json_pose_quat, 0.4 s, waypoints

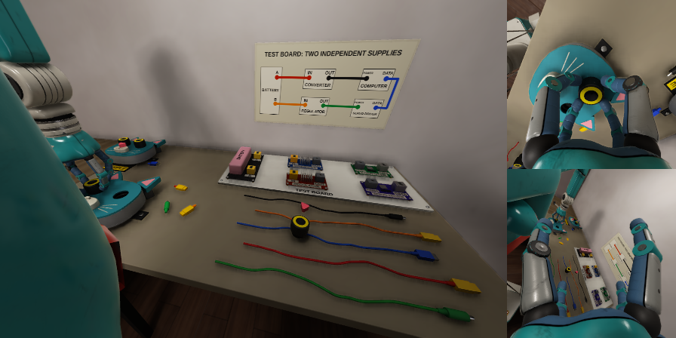R 289 -111 453, 1 98 -18, 99 -4 -11, 126, tips 0 -73 123, 72 0 123, 0 72 123, -72 0 123. L 97 569 67, 0 1 -100, -47 88 1, 41, tips 0 27 123, 28 0 123, 0 -27 123, -27 0 123. Base. Head 46 31. Camera 139 64 309, 60 61 -52, 72 -70 0
{"right": {"position": [0.289, -0.111, 0.453], "rotation": [0.473, -0.577, -0.509, -0.430], "gripper": 0.126, "thumb": [0.000, -0.073, 0.123], "index": [0.072, 0.000, 0.123], "middle": [0.000, 0.072, 0.123], "ring": [-0.072, 0.000, 0.123]}, "left": {"position": [0.097, 0.569, 0.067], "rotation": [0.000, -0.240, 0.971, 0.004], "gripper": 0.041, "thumb": [0.000, 0.027, 0.123], "index": [0.028, 0.000, 0.123], "middle": [0.000, -0.027, 0.123], "ring": [-0.027, 0.000, 0.123]}, "base": [0.000, 0.000, 0.000], "head": [0.799, 0.546]}

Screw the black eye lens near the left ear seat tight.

{"right": {"position": [0.288, -0.111, 0.453]}, "left": {"position": [0.096, 0.569, 0.067], "rotation": [0.002, -0.479, 0.878, 0.004], "gripper": 0.019, "thumb": [0.000, 0.021, 0.123], "index": [0.021, 0.000, 0.123], "middle": [0.000, -0.019, 0.123], "ring": [-0.021, 0.000, 0.123]}, "head": [0.801, 0.546]}
